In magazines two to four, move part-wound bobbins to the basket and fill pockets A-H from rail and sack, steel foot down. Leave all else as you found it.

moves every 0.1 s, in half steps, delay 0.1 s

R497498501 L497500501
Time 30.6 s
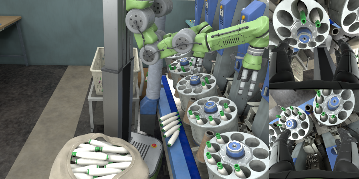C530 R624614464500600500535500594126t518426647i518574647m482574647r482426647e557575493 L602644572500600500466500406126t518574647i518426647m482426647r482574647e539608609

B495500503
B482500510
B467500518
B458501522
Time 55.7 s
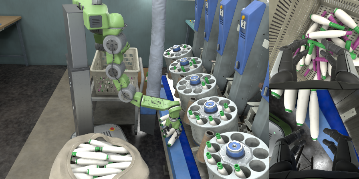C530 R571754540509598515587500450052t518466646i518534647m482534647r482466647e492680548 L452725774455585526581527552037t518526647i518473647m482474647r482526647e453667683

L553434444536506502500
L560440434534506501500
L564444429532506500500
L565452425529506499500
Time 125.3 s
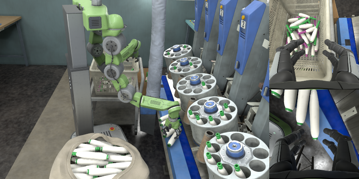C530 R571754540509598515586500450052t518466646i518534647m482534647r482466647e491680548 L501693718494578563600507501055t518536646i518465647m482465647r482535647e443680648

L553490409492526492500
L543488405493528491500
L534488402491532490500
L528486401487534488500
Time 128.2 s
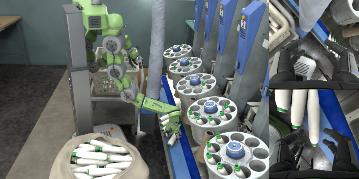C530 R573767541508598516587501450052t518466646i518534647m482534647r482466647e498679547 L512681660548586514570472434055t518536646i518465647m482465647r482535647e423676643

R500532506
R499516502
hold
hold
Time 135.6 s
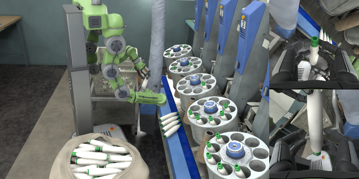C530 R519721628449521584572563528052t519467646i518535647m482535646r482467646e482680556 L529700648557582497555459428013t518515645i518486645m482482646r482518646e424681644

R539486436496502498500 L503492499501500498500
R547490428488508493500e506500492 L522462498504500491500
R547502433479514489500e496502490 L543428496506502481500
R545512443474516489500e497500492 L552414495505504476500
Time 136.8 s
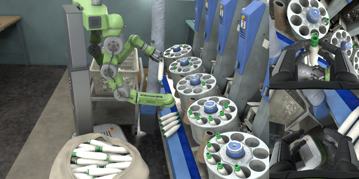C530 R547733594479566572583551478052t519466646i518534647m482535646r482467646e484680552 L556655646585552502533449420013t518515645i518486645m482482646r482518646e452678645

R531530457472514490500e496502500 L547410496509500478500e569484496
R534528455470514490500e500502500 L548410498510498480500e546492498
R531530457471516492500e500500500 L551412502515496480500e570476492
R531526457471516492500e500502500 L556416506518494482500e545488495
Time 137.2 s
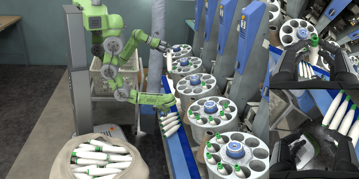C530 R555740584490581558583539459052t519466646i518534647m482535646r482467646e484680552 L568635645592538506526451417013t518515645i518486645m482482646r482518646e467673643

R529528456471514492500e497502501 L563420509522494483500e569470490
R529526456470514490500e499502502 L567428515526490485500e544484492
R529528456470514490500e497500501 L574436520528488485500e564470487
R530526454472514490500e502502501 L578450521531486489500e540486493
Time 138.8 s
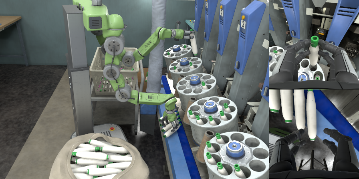C530 R570755560513598513571500430052t519466646i518534647m482534646r482467646e486681553 L606612654592510537538488408013t518515645i518486645m482482646r482518646e492658638

hold
hold
R500536504 L509536504
R504570506499498502500 L522572505500502500500
R506570507 L526584504
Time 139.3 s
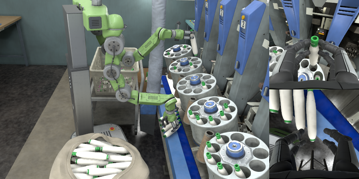C530 R570760560512598513571500430052t519466646i518534647m482534646r482467646e488682553 L608617655592510537538488408013t518515645i518486645m482482646r482518646e490661639

R506552507 L524576504
R504540506 L525580502
R502528505 L525582502
R498516504 L525580502
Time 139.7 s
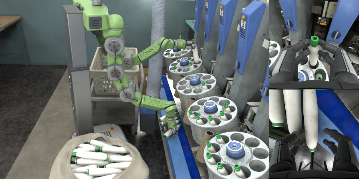C530 R572772561511599513572501430052t519466646i518534647m482534646r482467646e493681553 L614635655593510536537488408013t518515645i518486645m482482646r482518646e487665639

L525576502
L521564502
L514548502
L506522502
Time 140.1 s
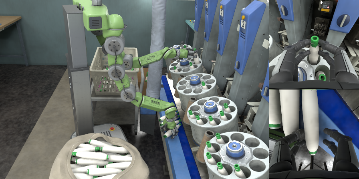C530 R572773562512599512572500430052t519466646i518534647m482534646r482467646e493681553 L620651655593510536537488408013t518515645i518486645m482482646r482518646e488666640

L499506502
hold
hold
hold
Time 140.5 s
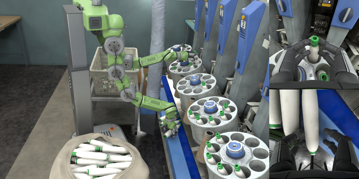C530 R572773562512599513572500430052t519466646i518534647m482534646r482467646e493681553 L621653656593510536537488408013t518515645i518486645m482482646r482518646e488666640

hold
L497496501
L496494500
L496494500
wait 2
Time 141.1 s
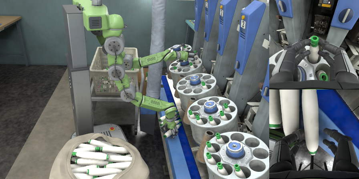C530 R572773562512599513572500430052t519466646i518534647m482534646r482467646e493681553 L620653655593510536537488408013t518515645i518486645m482482646r482518646e488666640

Rt500505500i500494500m500495500r500505500 Lt500494498i500508497m500512496r500488496
Rt500510500i500489500m500489500r500511500 Lt500501500i500501500m500501500r500499500
Rt500511500i500488500m500488500r500511500 Li500499500m500499500r500501500
Rt500511500i500488500m500488500r500511500 Lt500501500i500499500m500498500r500501500
Rt500501500i500496499m500496499r500503500 Lt500501500i500498500m500498500r500502500
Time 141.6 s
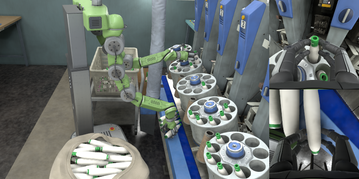C530 R572773562512599513572500430035t519474647i518525647m482526647r482476646e493681553 L620653655593510536537488408017t518517646i518484645m482480646r482521646e488666640

Rt500508497i500487495m500487495r500512496 Lt500502500i500498500m500498500r500502500
Rt500515494i500477490m500477491r500521491 Lt500508500i500492500m500494500r500506500
Rt500518493i500477490m500476491r500524490 Lt500507501i500492501m500495500r500504500
Rt500517494m500478492r500523491 Lt500506501i500493501
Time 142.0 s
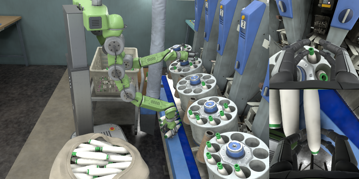C530 R572773562512599513572500430032t519475646i518523646m482524646r482477646e493681553 L620653655593510536537488408029t518523646i518478646m482475646r482525647e488666640

Li500496501r500501500
hold
hold
Li500499500
hold
R500496500
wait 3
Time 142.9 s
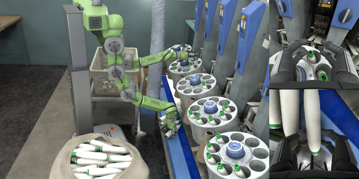C530 R572773562512599512572500430032t519475646i518523646m482524646r482477646e493681553 L620653655593510536537488408035t518526647i518474647m482474646r482526647e488666640

R492470499 L487470501t500506500i500494500m500495500r500506500
R486444498 L474442500497500501500t500509500i500491500m500491500r500509500
R483436499 L455436494494500504500
R483434504503500499500 L440448488489500506500t500505500r500505500
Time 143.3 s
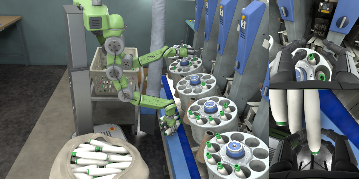C530 R570764561512598512572500430032t519475646i518523646m482524646r482477646e487682553 L615644655593512536537487408050t518533647i518467647m482467646r482533647e486666640

R481432514515496500500 L430476482485502511500t500502500
R476436527528494501500 L423502477483502515500
R473450539534492501500 L421522476485502515500
R471466549536492502500 L423532477487504516500
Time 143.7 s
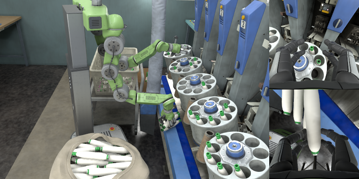C530 R565751567512595530574511434032t519475646i518523646m482524646r482477646e481681552 L599643650592524532537480409054t518535647i518466647m482465646r482534647e477670639

R471476555538490503500 L425538478487504516500
R470482557538490503500 L425542478487504516500
R468484556535490504500 L427542478487504516500
R466484557535488504500 L429544479486506518500
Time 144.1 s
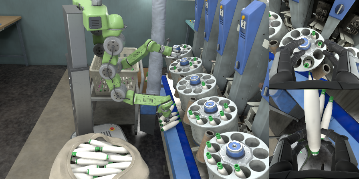C530 R558746580507584554578529445032t519475646i518523646m482524646r482477646e478681552 L583652645589538526536475410054t518535647i518465647m482465646r482534647e466674639

R466482555535488504500 L430548480486506518500
R463480554534488506500 L430548480486506518500
R462478551534486506500 L430550480487506521500e456514506
R460478549534484506500 L432550481487506521500e459512505
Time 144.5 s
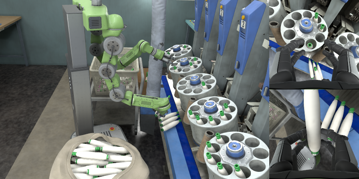C530 R550741593498567574582544462032t519475646i518523646m482524646r482477646e477682552 L567663640584552517535472411054t518535647i518465647m482465646r482534647e455677641

R461478547534484507500 L435552480487506521500e456510506
R460476544533484509500 L434554481486506523500e457506510
R459474542532482507500 L434554481486506523500e457506510
R458470539532480507500 L436554482486506523500e458506508
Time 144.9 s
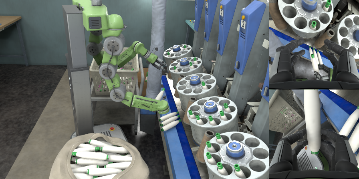C530 R541735603485546587582555485032t519475646i518523646m482524646r482477646e478682553 L553674635575566507536468412054t518535647i518465647m482465646r482534647e445679643

R458470534531480509500 L437554480486506523500
R458470533529480508500 L434554481488506523500
R459468531529480508500 L434552481488506523500
R461468527527480507500 L439546481487506521500
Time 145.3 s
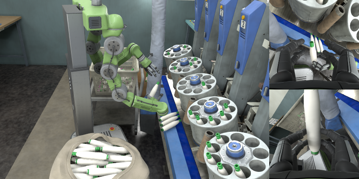C530 R532728611469525592579560511032t519475646i518523646m482524646r482477646e481681553 L538687631563578497537467413054t518535647i518465647m482465646r482534647e435680645

R474480515517488505500i500478492 L461528488492504514500
L486510497
hold
hold
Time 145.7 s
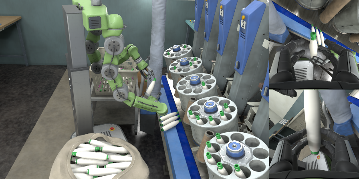C530 R529725613464517592577560519032t519475646i518524646m482524646r482477646e482681553 L533691629558581493538466414054t518535647i518465647m482465646r482534647e432680646

hold
hold
R497500501
L501500498
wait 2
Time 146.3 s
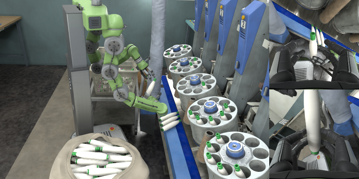C530 R529726613464517592577560519032t519475646i518524646m482524646r482477646e482681553 L534691629558581493538466414054t518535647i518465647m482465646r482534647e433680645

hold
L510520502498498499500t500494500i500506500m500505500r500494500
L523540503499496497500t500489500i500511500m500511500r500489500
L527548503499494497500t500488500i500512500m500512500r500488500
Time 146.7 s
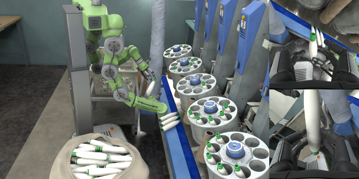C530 R529726613464517592577560519032t519475646i518524646m482524646r482477646e482681553 L536695629559581494539465415044t518530647i518470647m482469646r482530647e433680645

L525544502499496497500t500488500i500512500m500512500r500488500
L514526502499498497500t500488500i500512500m500512500r500488500
Lt500498499i500503499m500503499r500496499
Lt500497498i500507497m500507497r500492497
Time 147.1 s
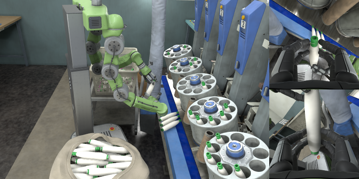C530 R529726613464517592577561519032t519476646i518524646m482524646r482477646e482681553 L540701630560580494540464416018t518517647i518483647m482480647r482520647e433681645

R498498499501498498500
R498498499 Lt500494499i500508498m500510498r500489497
hold
Rt500512496i500483495m500483495r500517494 Lt500495499i500507498m500511497r500488496
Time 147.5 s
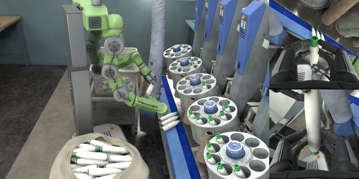C530 R529726613463517591577560520032t519476646i518524646m482524646r482477646e482681553 L540701630560580494540464416015t518515646i518485645m482481646r482519646e433681645

Rt500504499i500494499m500494499r500506499 Lt500494498i500509497m500512496r500486496
Rt500499500i500501500m500501500r500499500 Li500510496m500514495r500485495
Rt500498500m500501500r500499500 Lt500493497i500511496m500515495r500484495
Rt500498500i500501500m500501500r500498500 Lt500492497i500513496m500516495r500483494
Rt500498500i500501500m500501500r500498500 Lt500491497i500514495m500517494r500482494
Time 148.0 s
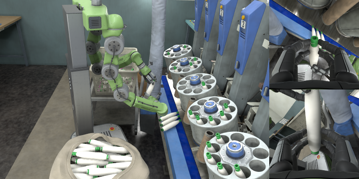C530 R529726613463517591577560520037t519474646i518526646m482527646r482475646e482681553 L540701630560580494540464416014t518515646i518485645m482481646r482519647e433681645

Rt500495500i500505500m500505500r500493500 Lt500490496i500515494m500518493r500480493
Rt500494500i500508500m500507500r500492500 Lt500489496i500516493m500520493r500479492
Ri500508500m500508500 Lt500488495i500517492m500521492r500478491
Rt500497500i500504500 Li500518492m500522491r500477490
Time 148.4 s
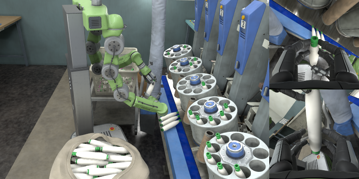C530 R529726613463517591577560520048t519468646i518532647m482532646r482469646e482681553 L540702630560580494540464416013t518514646i518486645m482481646r482518647e433681645

Ri500501500m500501500 Lt500487494i500519491m500523490r500476489
hold
R500498494
R513492462498500499500
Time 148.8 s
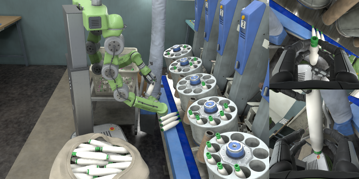C530 R529726613463517591577560520052t519467646i518535646m482535646r482467646e482681553 L540702630560580495540464416012t518514645i518486645m482482646r482518647e433681645

R529488430494502500500 L500492500
R533494431483502499500e517496490 L511462511502496494500
R529506451470502499500e507498494 L521430522503490486500
R524514469464504498500e501500498 L524414525504488484500
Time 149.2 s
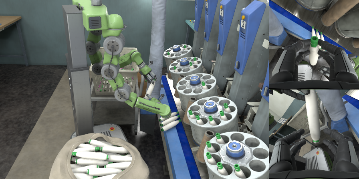C530 R534725600465526590578561513052t519467646i518534646m482535646r482467646e485680551 L542696631562578497541464416012t518514645i518486645m482482646r482518646e436681645

R520520482464504498500 L523412527504488484500
R516526492464506498500 L525412528504488484500
R516528498465506496500 L526414526504488484500
R512530503465508496500 L524412525504488484500
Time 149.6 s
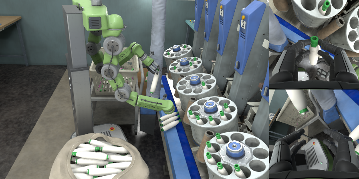C530 R539731596468549581579562493052t519467646i518534646m482535646r482467646e484681552 L548677637571570505544461419012t518514645i518486645m482482646r482518646e444679643

R510530506467510497500 L522412526506488485500
R508530512467512497500 L522414526506488485500
R507528514467512497500 L522414526506488485500
R505528515467514495500 L523412527506488485500
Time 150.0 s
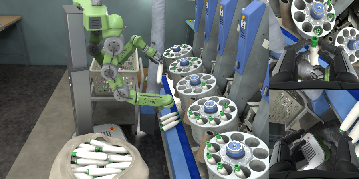C530 R542738598475569568578556472052t519467646i518534646m482535646r482467646e482681553 L554657643578561514547459422012t518514645i518486645m482482646r482518646e455675642

R506530518468516493500 L523412527506488485500
R509528519469516491500 L523416527508486486500
R511524520470516490500 L526416530508484486500m500524489
R515522521470516490500 L531420535510482487500
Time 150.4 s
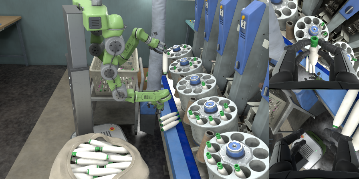C530 R544745601485585551576543451052t519466646i518534646m482535646r482467646e479682554 L560639650582552525550458424012t518514645i518486645m482482646r482518646e467668640

R519520521470516488500 L538426539513480488500
R524516521470516488500 L545434542515478489500
R528512522471516486500 L550444547517476490500
R529510523474518485500 L555452551519476491500
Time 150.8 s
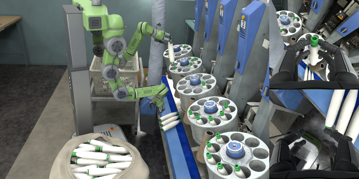C530 R550750605497595531572523434052t519466646i518534646m482535646r482467646e481681557 L570623660580542543559461429012t518514645i518486645m482482646r482518646e480660638

R528512522474518485500 L558460554521476491500
R528512520473516482500 L561472557523476492500
R528512520476516479500 L562482560522476494500
R527512520477516477500 L563496563522476494500
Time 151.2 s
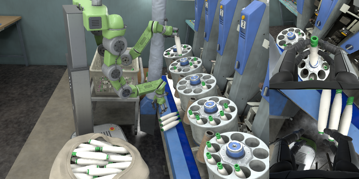C530 R557753609512599510564500423052t519466646i518534646m482535646r482467646e486681562 L583615672572530563569469435012t518514645i518486645m482482646r482518646e490655639

R523512518478514480500 L560508559520480493500
R513506510486508488500 L537508537512488496500
hold
R498498499 L496500498
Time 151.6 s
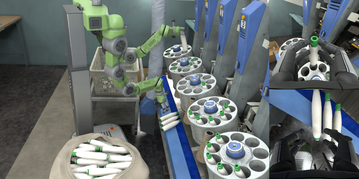C530 R562755612524597496556483419052t519466646i518534646m482535646r482467646e488680566 L594615683564520574577474441012t518514645i518486645m482482646r482518646e495653640

hold
hold
hold
L499502502
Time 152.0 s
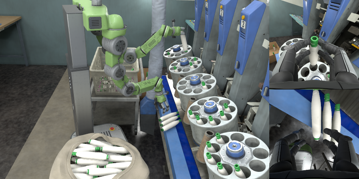C530 R562755612524597496556483419052t519466646i518534646m482535646r482467646e488680566 L593615682564520574576474441012t518514645i518486645m482482646r482518646e495653640

R500498500 L499502502501500498500
hold
hold
hold
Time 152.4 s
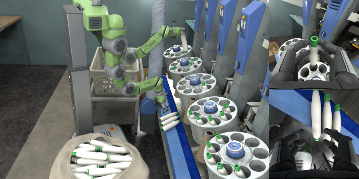C530 R562755612524597496556483419052t519466646i518534646m482535646r482467646e489680566 L594616683564519574576473441012t518514645i518486645m482482646r482518646e495653640

R508534497 L509530499
R516568493501498498500 L520562499498500499500
R516568493 L523574501
R512554496 L523568501
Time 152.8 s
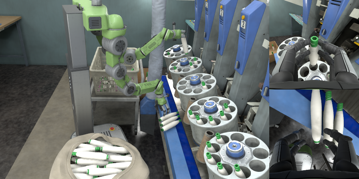C530 R564765611524597496557483419052t519466646i518534646m482535646r482467646e492680568 L597625683564520574576473441012t518514645i518486645m482482646r482518646e493657641

R510542498 L522568500500502500500
R505530498 L522568500
R503514499 L523574501
L526576500
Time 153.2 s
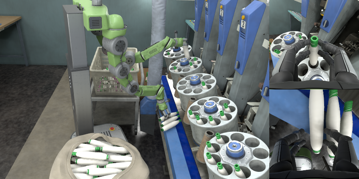C530 R566773611524597496557483419052t519466646i518535646m482534646r482467646e496679571 L603640683564520574576473441012t518514645i518486645m482482646r482518646e492660641

L524570499500500500500
R498500499500500500500i500499500 L522562500
L517552501
L513538501
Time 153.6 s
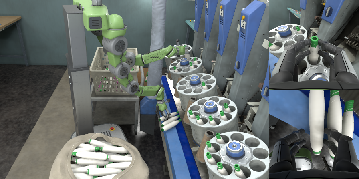C530 R566773611524597496557482419052t519466646i518535646m482534646r482467646e496679571 L608656683564520574576473441012t518514645i518486645m482482646r482518646e493661641

Rm500500501 L504520500
hold
L498498499
hold
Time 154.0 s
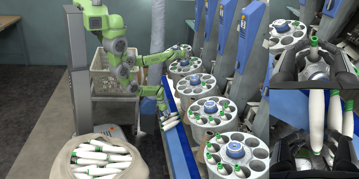C530 R566773611524597496557482419052t519466646i518535646m482534647r482467646e496679571 L609660683564520574576473441012t518514645i518486645m482482646r482518646e493661641

Ri500498500
hold
L496496498
Ri500499500 L496494498
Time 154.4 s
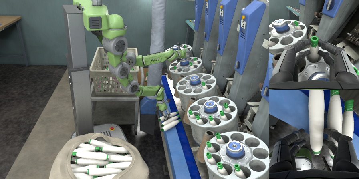C530 R566773611524597496557483419051t519466646i518533647m482534647r482467646e496679571 L610660683564520574576473441012t518514645i518486645m482482646r482518646e493661641

Ri500501500
Ri500501500m500500499
hold
Rm500501499
Rt500505500i500494500m500494500r500505500 Lt500494498i500510497m500513496r500488496
Rt500510500i500489500m500489500r500511500 Lt500501500i500501500m500501500r500499500
